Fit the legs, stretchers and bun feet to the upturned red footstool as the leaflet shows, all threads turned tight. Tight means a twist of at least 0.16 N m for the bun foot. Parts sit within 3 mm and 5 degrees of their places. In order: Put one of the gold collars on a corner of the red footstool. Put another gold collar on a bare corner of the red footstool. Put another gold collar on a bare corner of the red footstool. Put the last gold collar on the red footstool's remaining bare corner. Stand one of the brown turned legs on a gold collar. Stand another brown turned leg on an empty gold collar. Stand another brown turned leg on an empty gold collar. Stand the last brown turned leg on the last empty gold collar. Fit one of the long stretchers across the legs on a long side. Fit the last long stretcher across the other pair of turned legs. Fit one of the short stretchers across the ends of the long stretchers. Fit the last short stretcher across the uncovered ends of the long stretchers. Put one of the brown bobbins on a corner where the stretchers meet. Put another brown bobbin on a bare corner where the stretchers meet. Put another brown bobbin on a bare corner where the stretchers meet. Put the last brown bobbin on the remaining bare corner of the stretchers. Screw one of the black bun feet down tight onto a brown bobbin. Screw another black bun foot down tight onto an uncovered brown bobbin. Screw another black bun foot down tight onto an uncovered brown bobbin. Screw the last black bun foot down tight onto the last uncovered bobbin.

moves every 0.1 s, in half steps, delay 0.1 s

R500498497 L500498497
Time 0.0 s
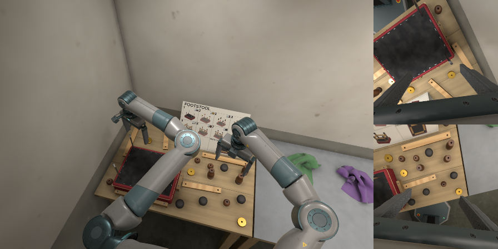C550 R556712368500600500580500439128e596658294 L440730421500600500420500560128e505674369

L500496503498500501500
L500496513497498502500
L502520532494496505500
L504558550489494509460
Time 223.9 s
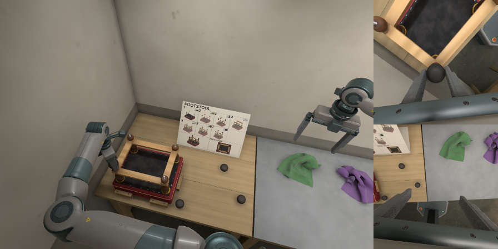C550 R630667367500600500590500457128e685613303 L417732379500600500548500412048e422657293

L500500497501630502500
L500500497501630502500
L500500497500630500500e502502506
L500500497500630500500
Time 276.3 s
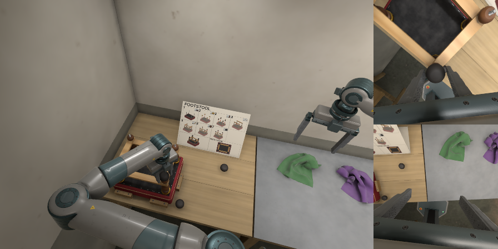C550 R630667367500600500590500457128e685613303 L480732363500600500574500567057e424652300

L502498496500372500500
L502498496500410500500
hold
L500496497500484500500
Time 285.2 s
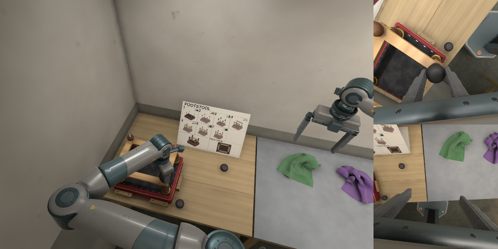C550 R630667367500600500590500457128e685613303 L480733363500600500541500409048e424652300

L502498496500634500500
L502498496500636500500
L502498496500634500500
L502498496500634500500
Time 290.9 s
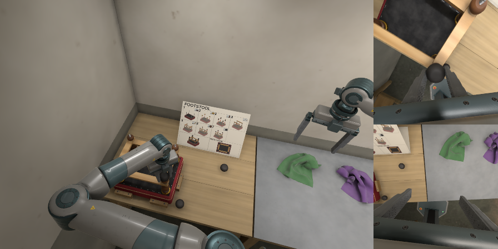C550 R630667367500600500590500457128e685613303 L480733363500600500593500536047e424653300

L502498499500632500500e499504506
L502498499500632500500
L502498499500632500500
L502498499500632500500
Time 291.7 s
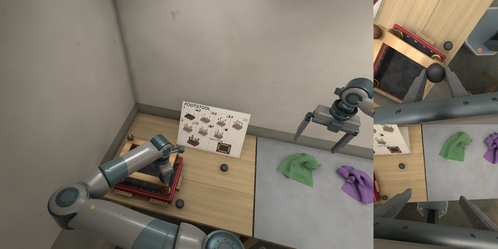C550 R630667367500600500590500457128e685613303 L480733363500600500537500407047e424652300

L503498498500632500500
L503498498500630500500
L503498498500630500500
L503498498500632500500e501502504
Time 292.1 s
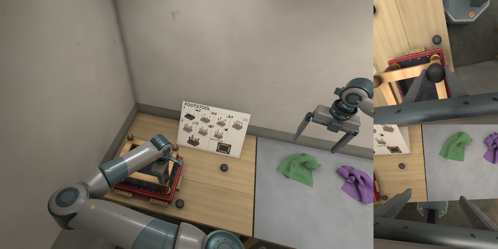C550 R630667367500600500590500457128e685613303 L480733363500600500460500408047e424652301

L502498496500632500500
L502498496500632500500
L502498496500630500500
L502498496500608500500
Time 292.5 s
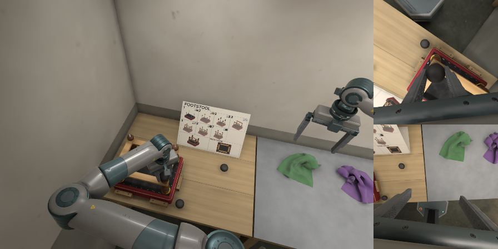C550 R630667367500600500590500457128e685613303 L480733363500600500407500463047e424652300

L502498496500570500500
L502498496500534500500
L502498496500516500500
hold
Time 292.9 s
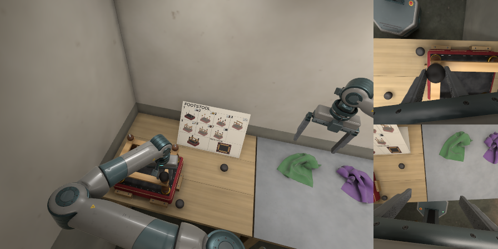C550 R630667367500600500590500457128e685613303 L480733363500600500400500508048e424651300

hold
hold
L503498498500504500515
hold
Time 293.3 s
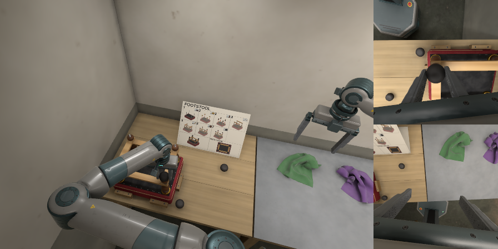C550 R630667367500600500590500457128e685613303 L480733363500600500401500510047e424651300

hold
L500498497
L500486497
L499462496e499506498
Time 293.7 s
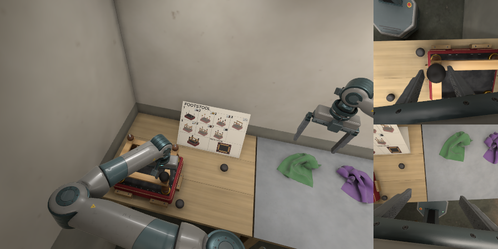C550 R630667367500600500590500457128e685613303 L480733363500600500401500512062e424651301

L503440495500492500500e500506497
L512424493500478500500e500508503
L518434491500466500500e502506509
L524456489500458500500e504502512
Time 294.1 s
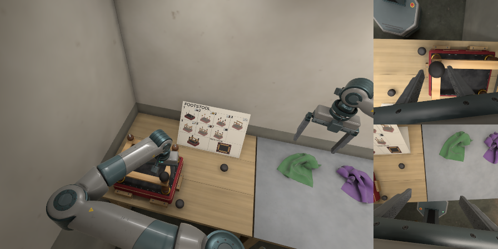C550 R630667367500600500590500457128e685613303 L481724362500600500400500505062e423652300

L523480487500454500500
L523494487500452500500
L523496487500452500500
L526498487500454500500
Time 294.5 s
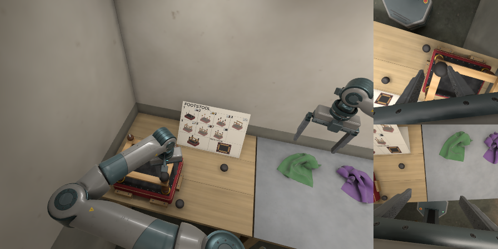C550 R630667367500600500590500457128e685613303 L485720361500600500403500478062e424652301

L526498487500454500500
L526498487500452500500
L526498487500452500500
L524498486500452500500
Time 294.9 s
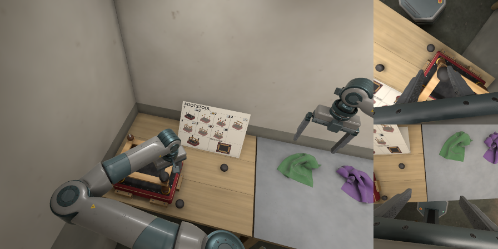C550 R630667367500600500590500457128e685613303 L489720359500600500413500451062e424652303

L523498487500452500500
L523498487500452500500
L523498487500454500500
L526498487500454500500
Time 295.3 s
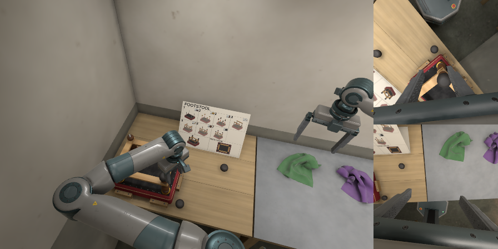C550 R630667367500600500590500457128e685613303 L493720357499600500430500428062e425652305

L524514486502454499500
L524546486502456499500
L520582484499464498500
L515610483499476498500
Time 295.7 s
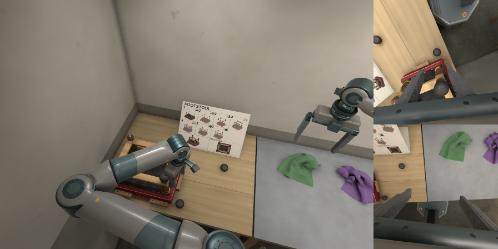C550 R630667367500600500590500457128e685613303 L497725356499600500452500412062e426652308

L510626484500486500500
L507632487
L506634485
L504634486
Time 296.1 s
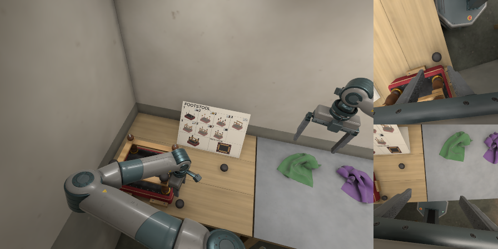C550 R630667367500600500590500457128e685613303 L498747354499600499460499408062e428653312

L504634486
L503634488
L503622490
L501602492
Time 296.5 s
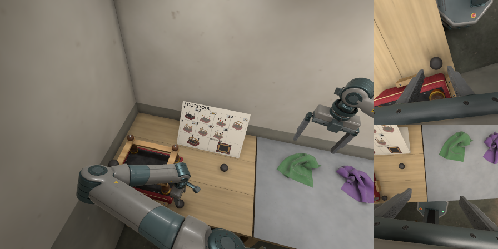C550 R630667367500600500590500457128e685613303 L499770352499600499460499408062e432659320

L501568494
L501536494
L502512496
hold
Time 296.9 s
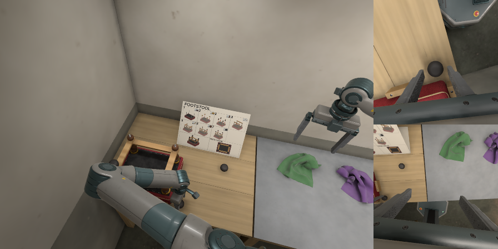C550 R630667367500600500590500457128e685613303 L499782351500600500460499409062e436664325

hold
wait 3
L502496499
Le502492509
hold
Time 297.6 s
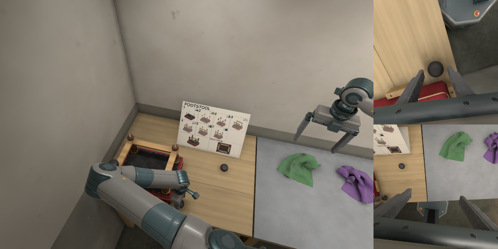C550 R630667367500600500590500457128e685613303 L499782351500600500460500409062e436664326

hold
hold
hold
L500498497
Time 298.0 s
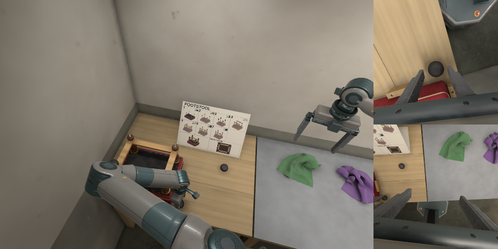C550 R630667367500600500590500457128e685613303 L499782352500600500460500409062e436663326

L499500498
L499508498
L497520500
L496532498
L499538498
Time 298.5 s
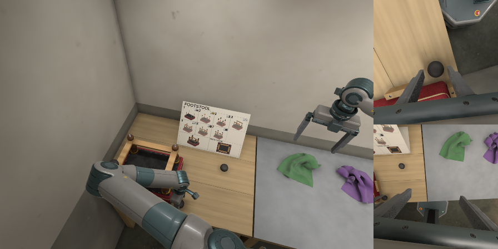C550 R630667367500600500590500457128e685613303 L499784352500600500460500409062e436664327

L500538497
L500534497
hold
L500508497
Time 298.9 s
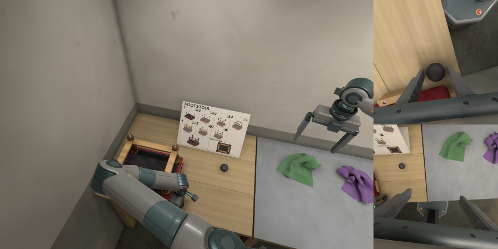C550 R630667367500600500590500457128e685613303 L499791352500600500460500409062e439667330

hold
L500500497500500500460
L502498499500500500460
L502498499500500500460
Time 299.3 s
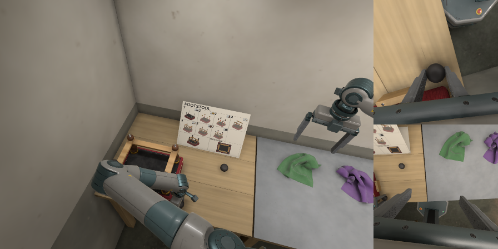C550 R630667367500600500590500457128e685613303 L498792352500600500460500409048e439667330

L502498499502500499490
L502498499502500499490
L500498497500500500490
hold
hold
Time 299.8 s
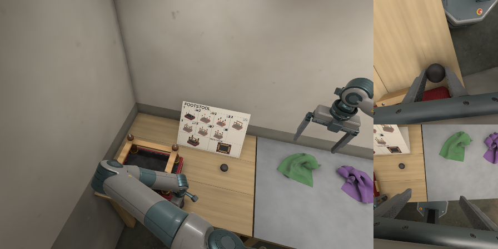C550 R630667367500600500590500457128e685613303 L499792352500600500460500409047e439667330

hold
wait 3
L500474497
L500446497
L500408500
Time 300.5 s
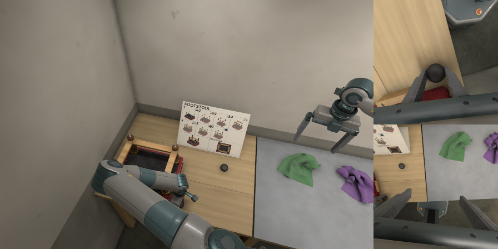C550 R630667367500600500590500457128e685613303 L498791352500600500460500409047e439667330

L500382500
L500364503
L500358503
L500358503
